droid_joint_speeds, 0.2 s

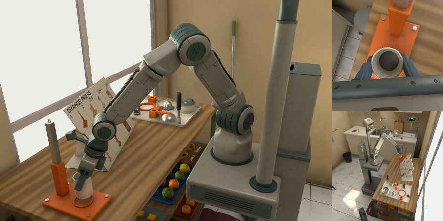R joints -67 34 -27 110 16 16 11, 479 383 95, 40 17 -90, 37 -93 -1, 57. Torso joints 489. Base. Camera -108 1010 702, 37 -84 -40, -92 -40 -1

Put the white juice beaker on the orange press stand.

[0.10, 0.19, 0.13, -0.06, 0.06, -0.14, -0.01, 0.55, 0.000, 0.000, 0.000, 0.00]
